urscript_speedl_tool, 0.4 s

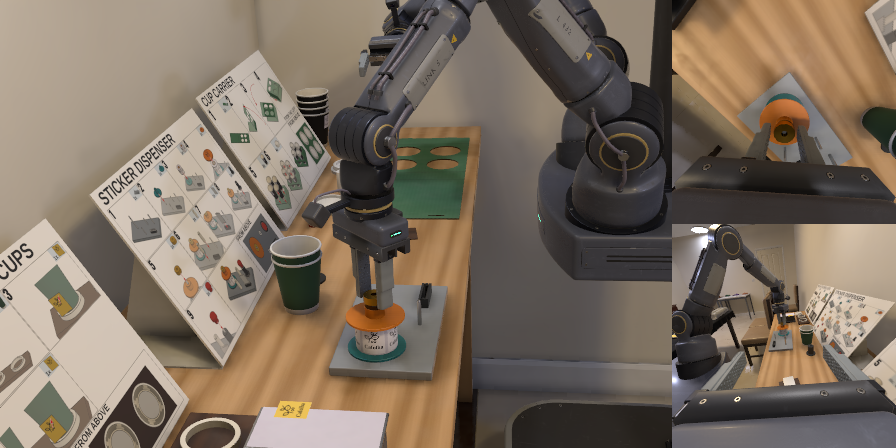R 84 370 1631, -16 15 -98, -99 3 16, 110. L 12 543 1038, 0 100 0, -57 0 82, 37. Base. Camera 1444, -3 39 92, 100 7 0

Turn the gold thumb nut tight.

speedl(in_tool([0.000, 0.000, -0.001, 0.00, 0.00, 0.00]), a=5) # right
rq_move(0) # right
speedl(in_tool([0.001, 0.003, -0.002, 0.00, 0.02, -0.53]), a=5) # left
rq_move(169) # left
set_base([0.000, 0.000, 0.000])
